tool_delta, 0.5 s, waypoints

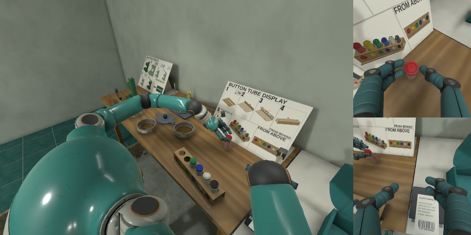R 260 455 306, 44 74 51, 76 -1 -65, 55, tips 0 -37 145, 12 36 147, -12 36 147. L 224 560 623, 71 69 -14, -20 1 -98, 32, tips 0 24 146, 12 -24 147, -12 -25 147. Base. Camera 646, -4 57 82, 100 6 0

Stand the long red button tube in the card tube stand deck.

R500500500500500500501t500500500i500500500m500500500 L502500498500500500477t500487497i500510498m500509498 B500500500
